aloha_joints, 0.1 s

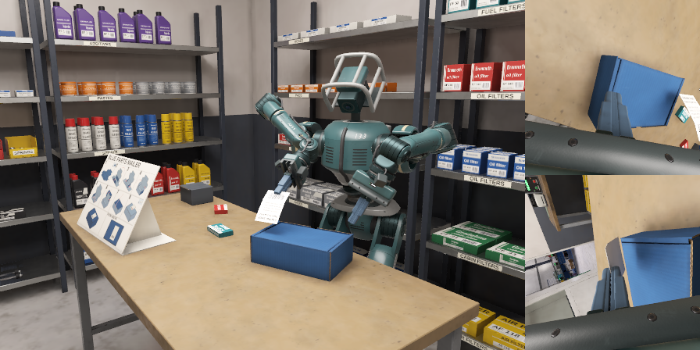R joints 124 4 -126 94 60 -59 13, 604 -2 991, 84 -4 -54, -54 -4 -84, 0. L joints 109 35 -117 50 -46 70 15, 652 266 962, 24 -41 -88, 8 -90 44, 0. Torso joints 297. Base. Camera 1657 686 1303, -80 -57 -20, -58 82 -1
[1.901, 0.607, -2.044, 0.878, -0.801, 1.217, 0.255, 0.00, 2.172, 0.078, -2.199, 1.633, 1.056, -1.036, 0.225, 0.00, 0.297, 0.000, 0.000, 0.000]

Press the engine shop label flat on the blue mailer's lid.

[1.901, 0.606, -2.044, 0.876, -0.801, 1.217, 0.255, 0.00, 2.171, 0.078, -2.199, 1.633, 1.055, -1.036, 0.224, 0.00, 0.297, 0.004, 0.008, -0.008]
